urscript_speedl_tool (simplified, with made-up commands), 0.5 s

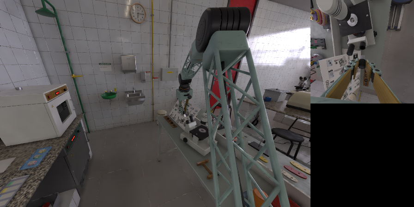R 274 437 905, 13 96 25, -96 19 -23, 28. Base. Camera 713, 0 37 93, 100 0 0

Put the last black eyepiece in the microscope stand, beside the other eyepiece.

speedl(in_tool([0.050, -0.013, 0.008, 0.01, 0.02, -0.02]), a=5)
rq_move(234)
set_base([0.000, 0.000, 0.000])
